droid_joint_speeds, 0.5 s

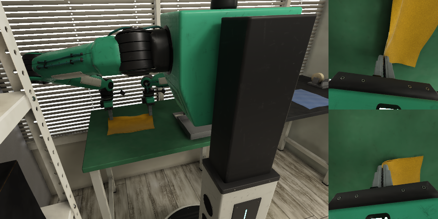R joints 62 -7 -88 65 -117 83 -19, 551 160 45, -1 -1 -100, -100 -2 1, 2. L joints 75 60 -105 94 79 -63 -50, 554 398 51, -1 0 -100, -100 -3 1, 3. Torso joints 733. Base. Camera -468 299 580, 87 -20 -45, -24 -97 -3

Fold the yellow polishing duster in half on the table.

[-0.02, -0.10, -0.01, -0.35, 0.02, -0.12, -0.21, 0.61, -0.07, -0.16, 0.03, -0.28, 0.05, 0.06, -0.12, 0.52, 0.000, 0.000, 0.000, 0.000]
